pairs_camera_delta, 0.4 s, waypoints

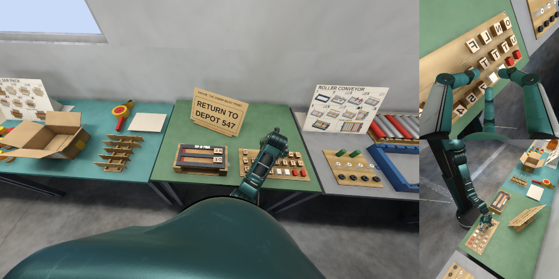R 343 93 723, 53 54 65, 35 56 -75, 40, tips 0 -28 152, 24 14 152, -24 14 152. Base. Camera 1554, 0 -59 -81

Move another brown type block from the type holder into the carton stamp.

position x=+114 y=+9 z=+22 rotation rx=+0.0 ry=+0.1 rz=-0.7 grip=+1 thumb thumb_x=+0 thumb_y=+1 thumb_z=+0 index index_x=+0 index_y=+0 index_z=+0 middle middle_x=+0 middle_y=+0 middle_z=+0 | base forward=+0 left=+0 turn_left=+0.0
